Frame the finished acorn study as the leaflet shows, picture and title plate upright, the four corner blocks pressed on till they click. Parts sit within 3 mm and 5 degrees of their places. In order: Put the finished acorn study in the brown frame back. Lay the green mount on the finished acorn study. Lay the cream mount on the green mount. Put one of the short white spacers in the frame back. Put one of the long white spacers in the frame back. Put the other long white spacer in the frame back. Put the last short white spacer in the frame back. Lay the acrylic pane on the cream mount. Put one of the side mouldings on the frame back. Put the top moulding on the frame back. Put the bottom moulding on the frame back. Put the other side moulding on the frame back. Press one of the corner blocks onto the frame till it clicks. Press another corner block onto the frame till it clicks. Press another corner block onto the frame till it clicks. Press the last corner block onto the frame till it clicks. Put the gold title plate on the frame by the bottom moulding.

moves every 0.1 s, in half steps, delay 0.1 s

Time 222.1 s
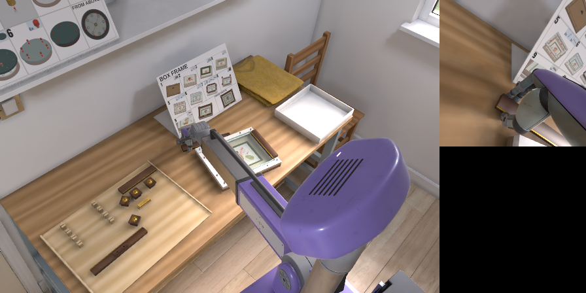C547 R480843568499600501462498592027t515524622i524566623m506566624r491531578l482532570e505787521

Rt501513497i499494499m500496498r500499496l501500497
Rt501515497i499493499m500494498l502499496
Rr500499496
Rt501513497r500499496l502500496
R500500503501496501500r500499496l502500496
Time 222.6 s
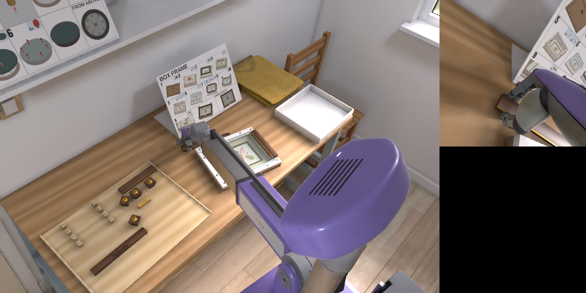C547 R480843568499600501462498592026t515525622i524565623m506566623r491530575l483531566e505787520

R499500504501492501500r500499496
R496500504500488500500r500499496l501499496
R496500504500488500500
R498498506500488500500r500499496l500500497
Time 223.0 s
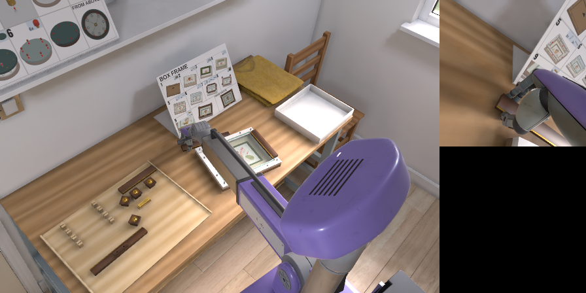C547 R479843568499600502457498590026t515525622i524565623m506566623r492529571l484531561e505787522

R498498506501488501500r500499496
R498498506501490501500
Rr500500496l500501498
R500498500500498500500
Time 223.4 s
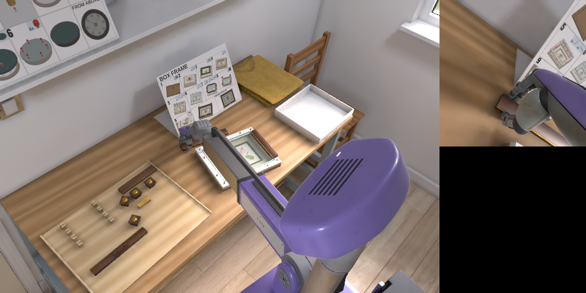C547 R478843569499600502450498587026t515525622i524565623m506566623r492528567l483531558e506787524

hold
Rr500500497
hold
Rt501510498i499495499m500496499r500500498
Rt500503500i500498500m500499500r500501500
Rt500499500i500501500m500501500r500500501
hold
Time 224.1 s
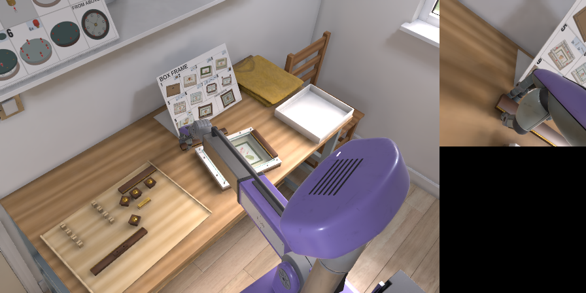C547 R478842569499600502450498586027t515524622i524565623m506566623r492529565l483531556e506787524

Rt500499500i500501500m500501500
Rt500499500i500501500m500501500
Rt500497500i500504500m500503500
Rt500494500i500507500m500506500r500500503l500500502
Ri500507500r500501505l500500508
